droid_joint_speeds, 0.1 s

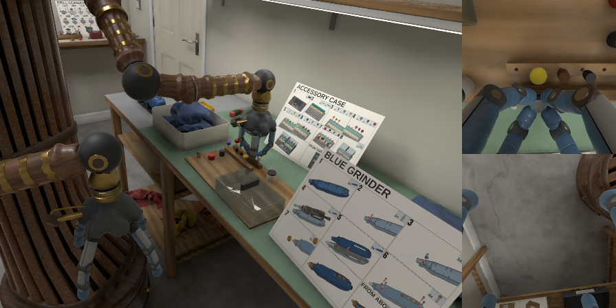R joints 86 37 -104 118 37 -105 -58, 503 -304 56, 0 0 -100, 0 100 0, 195, tips 0 -110 179, 109 0 179, 0 109 179, -109 0 179. L joints -42 55 92 92 -54 -89 -44, 666 326 59, 0 0 -100, -99 -12 0, 16, tips 0 17 179, 18 0 178, 0 -18 179, -18 0 178. Torso joints 455. Base. Camera 903 -734 663, -26 83 -50, 94 34 7

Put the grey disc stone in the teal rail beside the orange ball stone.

[0.01, 0.00, -0.01, 0.00, 0.00, 0.00, 0.00, 0.00, 0.000, 0.000, 0.000, 0.000, 0.000, 0.000, 0.000, 0.000, 0.000, 0.000, 0.000, 0.000, -0.01, 0.03, -0.04, 0.08, -0.03, -0.08, -0.02, 1.00, 0.000, 0.000, 0.000, 0.000, 0.000, 0.000, 0.000, 0.000, 0.000, 0.000, 0.000, 0.000, 0.001, 0.000, 0.000, 0.00]
